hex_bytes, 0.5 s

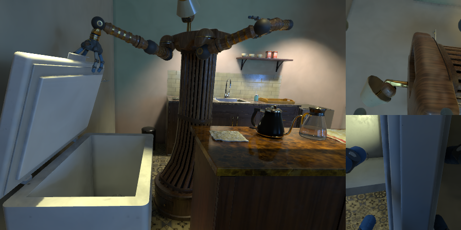R -562 -11 1330, -28 96 -2, -73 -20 66, 144, tips 0 -82 179, 82 0 179, 0 82 179, -82 0 179. L 689 -422 1881, -77 -2 63, 49 62 62, 195, tips 0 110 179, 110 0 179, 0 -110 179, -110 0 179. Camera 1398, 1 21 98, 100 -4 0

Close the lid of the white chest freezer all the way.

65866C7F58147E88035188008008008008008008008008008008008007FE7FC803800800800000800800800800800800800800800800800800
